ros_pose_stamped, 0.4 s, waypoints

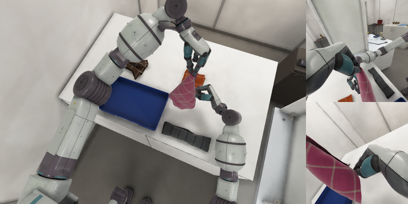R 846 -64 947, -20 93 -30, 98 21 0, 0, tips 15 52 153, 27 62 155, 9 55 79. L 815 -39 1206, -38 -17 -91, 4 98 -20, 0, tips 20 -51 154, 26 -67 156, 9 -56 78. Base. Camera 404 -83 1847, 30 20 -93, 45 -89 -4
right_pose: {position: {x: 0.8463, y: -0.0643, z: 0.9474}, orientation: {x: -0.506, y: -0.627, z: -0.374, w: 0.460}}
right_gripper: {position: 0.0000}
right_thumb: {thumb_x: 0.0154, thumb_y: 0.0525, thumb_z: 0.1527}
right_index: {index_x: 0.0273, index_y: 0.0618, index_z: 0.1545}
right_middle: {middle_x: 0.0086, middle_y: 0.0552, middle_z: 0.0788}
left_pose: {position: {x: 0.8152, y: -0.0386, z: 1.2063}, orientation: {x: -0.039, y: -0.976, z: 0.096, w: 0.192}}
left_gripper: {position: 0.0000}
left_thumb: {thumb_x: 0.0202, thumb_y: -0.0507, thumb_z: 0.1538}
left_index: {index_x: 0.0260, index_y: -0.0673, index_z: 0.1559}
left_middle: {middle_x: 0.0088, middle_y: -0.0563, middle_z: 0.0781}
base: {forward: 0.0000, left: 0.0000, turn_left: 0.000}

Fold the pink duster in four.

right_pose: {position: {x: 0.8592, y: -0.0790, z: 0.9600}, orientation: {x: -0.516, y: -0.650, z: -0.348, w: 0.436}}
right_gripper: {position: 0.0001}
right_thumb: {thumb_x: 0.0229, thumb_y: 0.0704, thumb_z: 0.1467}
right_index: {index_x: 0.0288, index_y: 0.0463, index_z: 0.1483}
right_middle: {middle_x: 0.0087, middle_y: 0.0563, middle_z: 0.0780}
left_pose: {position: {x: 0.8152, y: -0.0386, z: 1.2064}, orientation: {x: -0.039, y: -0.976, z: 0.096, w: 0.192}}
left_thumb: {thumb_x: 0.0229, thumb_y: -0.0709, thumb_z: 0.1464}
left_index: {index_x: 0.0277, index_y: -0.0465, index_z: 0.1476}
left_middle: {middle_x: 0.0088, middle_y: -0.0563, middle_z: 0.0780}
base: {forward: -0.0001, left: -0.0002, turn_left: 0.000}
